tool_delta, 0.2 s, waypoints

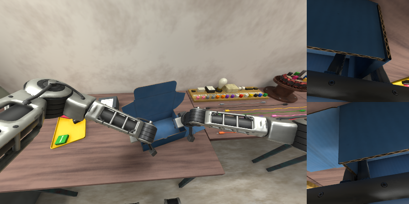R 142 511 354, -16 87 47, -95 0 -33, 2. L -77 506 277, -26 86 44, -92 -8 -38, 44. Base. Camera 536, 0 69 72, 100 0 0

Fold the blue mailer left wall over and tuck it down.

R503500503500500500498 L498499493510507501500 B500500500
